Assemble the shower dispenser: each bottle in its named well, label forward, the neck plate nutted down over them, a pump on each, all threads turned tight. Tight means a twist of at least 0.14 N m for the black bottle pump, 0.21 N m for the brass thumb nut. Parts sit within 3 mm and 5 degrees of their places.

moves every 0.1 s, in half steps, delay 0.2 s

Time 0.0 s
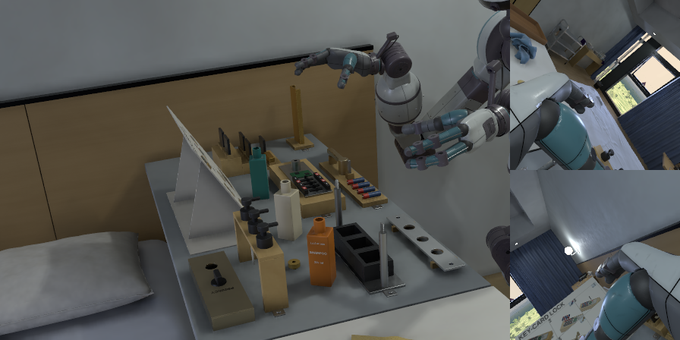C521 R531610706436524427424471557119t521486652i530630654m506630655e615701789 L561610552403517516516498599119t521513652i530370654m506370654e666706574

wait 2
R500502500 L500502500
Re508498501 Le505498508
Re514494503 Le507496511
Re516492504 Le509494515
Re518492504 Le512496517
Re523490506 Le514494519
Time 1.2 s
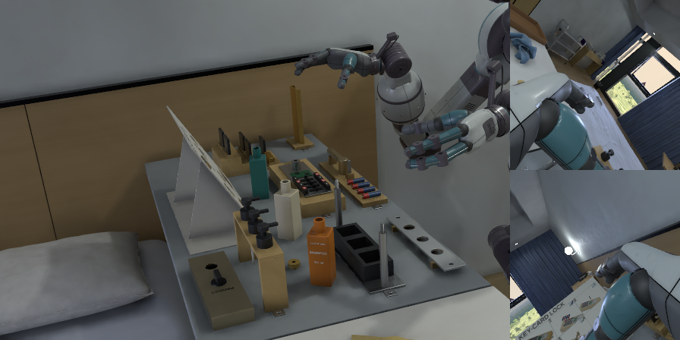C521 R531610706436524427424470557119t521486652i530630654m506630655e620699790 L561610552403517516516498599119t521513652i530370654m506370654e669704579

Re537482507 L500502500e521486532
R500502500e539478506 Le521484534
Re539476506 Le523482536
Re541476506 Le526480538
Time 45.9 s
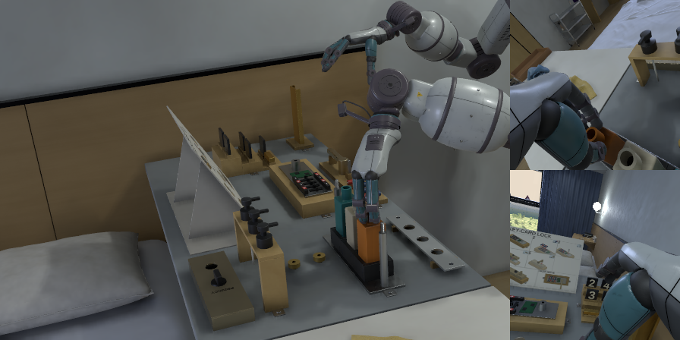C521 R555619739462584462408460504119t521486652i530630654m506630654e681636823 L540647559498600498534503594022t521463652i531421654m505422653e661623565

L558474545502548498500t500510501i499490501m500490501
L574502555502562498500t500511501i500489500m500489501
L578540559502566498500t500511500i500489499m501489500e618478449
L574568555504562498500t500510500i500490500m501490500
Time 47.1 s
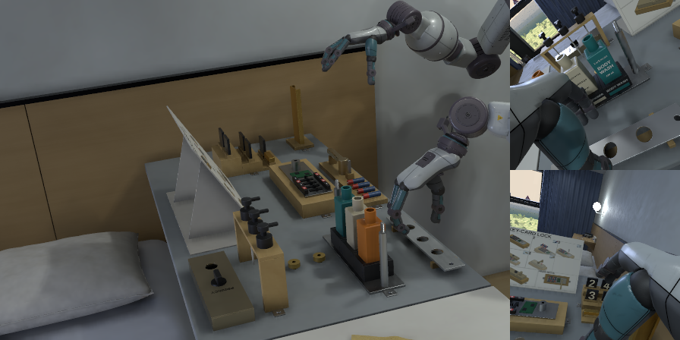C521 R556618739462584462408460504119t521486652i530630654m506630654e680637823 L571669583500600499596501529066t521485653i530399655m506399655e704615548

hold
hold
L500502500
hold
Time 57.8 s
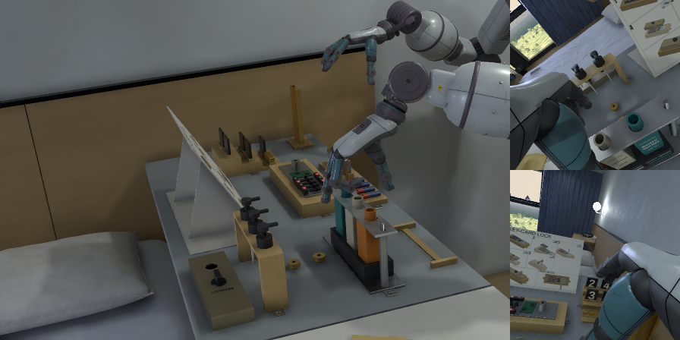C521 R555619739462584462408460504119t521486652i530630654m506630654e681636823 L536642574500600500597500525088t521514652i523371653m508441611e671608549

Lm500500495
hold
hold
L490496499500490500500t500491502i499503501
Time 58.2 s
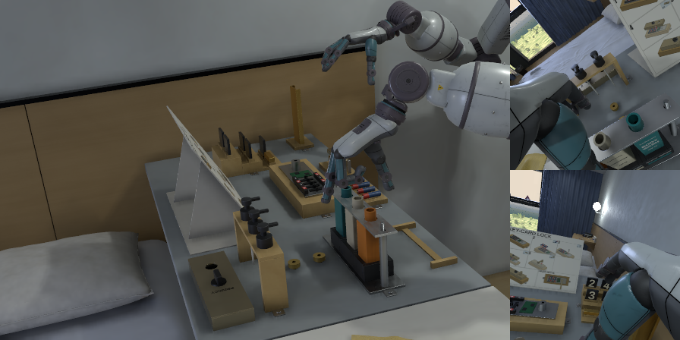C521 R555619739462584462408460504119t521486652i530630654m506630654e681636823 L536642574500600500597500525085t521514652i522370653m508446594e671608549

L478492500500478500500t500488502i499506502
L458488500500462500500t500486501i500509501
L442486499500446500500t500488500i500510501
L430486499500432500500t500490500i500510500
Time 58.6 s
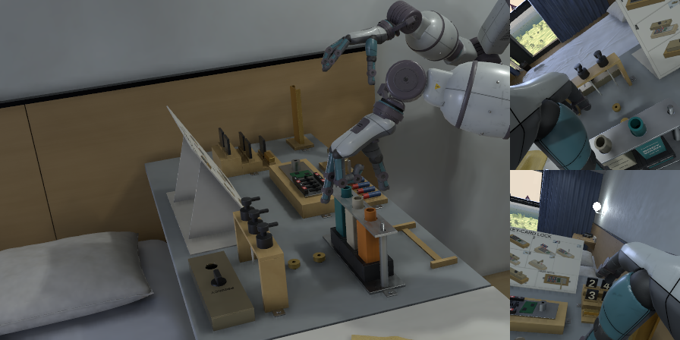C521 R556618739462584462408460504119t521486652i530630654m506630654e681636823 L534641574500600500595500531076t521506653i521374654m508446593e668610551

L421492497498424498500t500491500i500509500
L419504498496422498500t500490500i500510500
L417518498496422500500t500489500i500510500
L422534499496422500500t500490500i500511500
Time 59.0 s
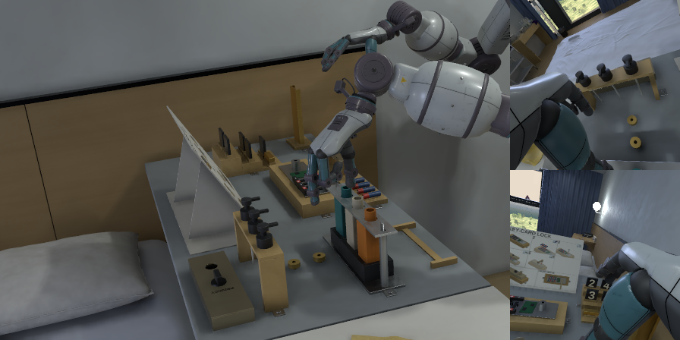C521 R556619739462584462408460504119t521486652i530630654m506630654e680636823 L521639573500600502573499568055t521492653i521388655m508446593e649616564

L426544499496426500500t500491500i500510500e385480605
L438556500496438498500t500492500i500510500e406476591
L452566501496454500500t500502500i500501500e429478575
L474584500496472500500t501497499i501506499m500500499
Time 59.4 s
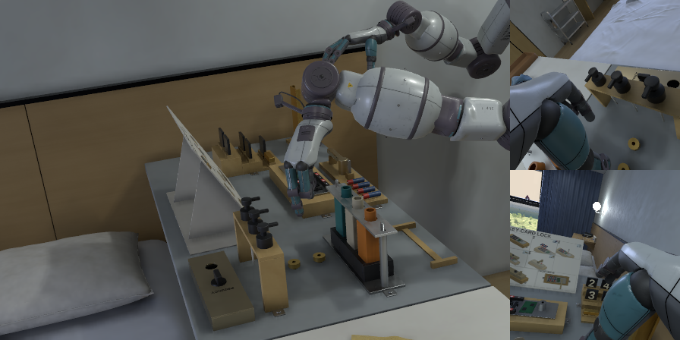C521 R555619739462584462408460504119t521486652i530630654m506630654e681636823 L505645572500600502528498596036t521479653i521401655m508446593e626616585

L488586499496486500500t500501500i500502500m500499500
L498588498t500496500i500505500
L500582500t500495500i500505500m500500499
L500562500t500499500i500501500m500500501
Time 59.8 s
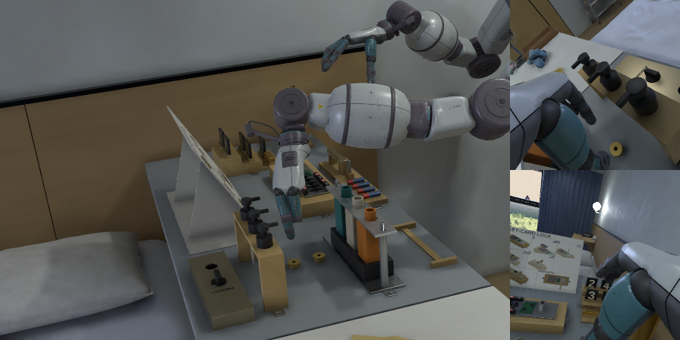C521 R555619739462584462408460504119t521486652i530630654m506630654e681636823 L498660572500600501505499600030t522476653i522408654m508446592e616613598

L502540500t500499500i500502500m500500501
L502520500500500502500i500499500m500500501
hold
hold
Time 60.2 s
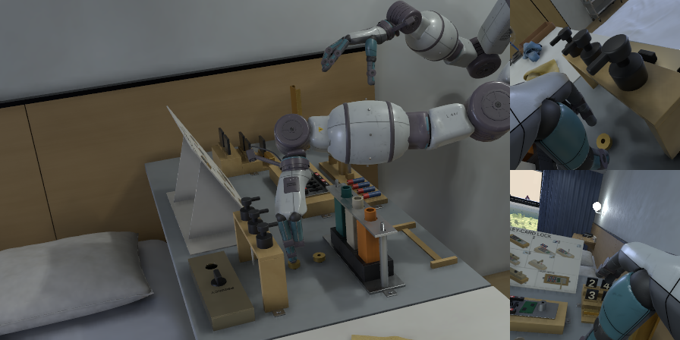C521 R555619739462584462408460504119t521486652i530630654m506630654e681636823 L498673572500600500504500600026t522474653i522410655m509446593e616616601

hold
Li500501500
L498502500
L498504500
L500508500498500500500
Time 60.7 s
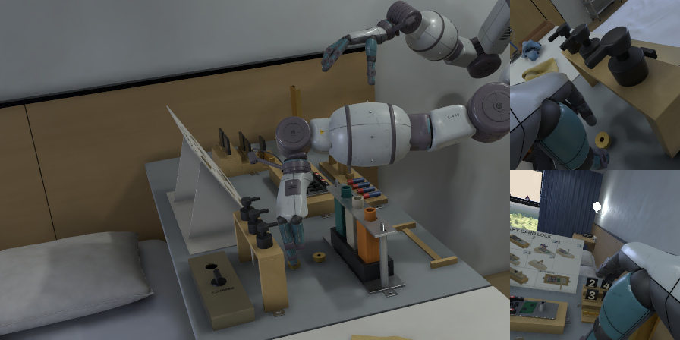C521 R556619739462584462408460504119t521486652i530630654m506630654e681636823 L498674572500600500504500600026t522474653i522410655m509446593e616616601

L500510500
L500512500
L500510500
L500512500
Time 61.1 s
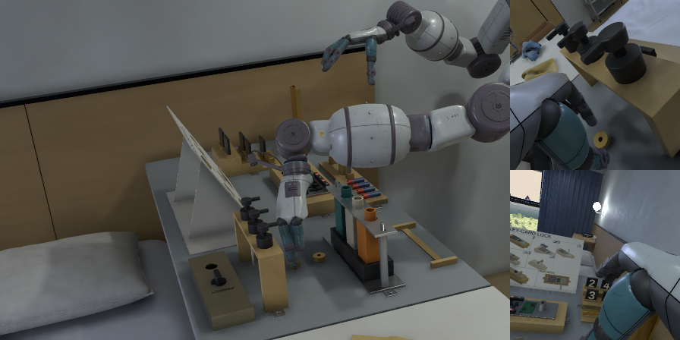C521 R556619739462584462408460504119t521486652i530630654m506630654e681636823 L498675572500600499504501600025t522474653i522410655m509446593e616616602

L500512500
L500512500
L500510500
L500512500
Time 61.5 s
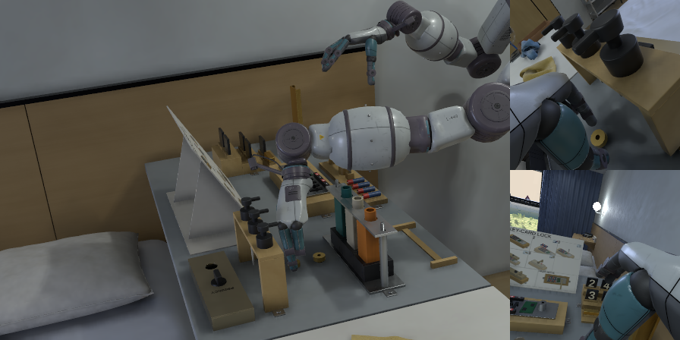C521 R556619739462584462408460504119t521486652i530630654m506630654e681636823 L498678572500600500504500600025t522474653i522410655m509446593e616616602

L500510500
L500510500
L500500500
hold
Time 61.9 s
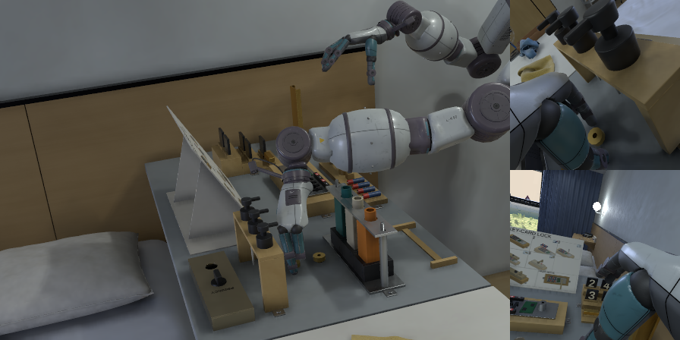C521 R556619739462584462408460504119t521486652i530630654m506630654e681636823 L498680572500600500504500600025t522474653i522410655m509446593e616617603

Lt500501500
hold
hold
hold
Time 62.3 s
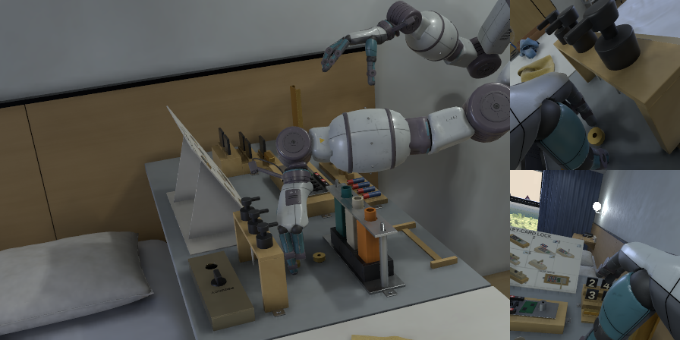C521 R556619739462584462408460504119t521486652i530630654m506630654e681636823 L498680572500600500504500600025t522474653i522410655m509446593e616617603

Lt500499500
Lt500495500i500504500
Lt500492500i501508500
Lt500490500i501510500
Lt500499500i500501500
Lt500496499i500504499m500500498
Lt500492498i501509498m500501496
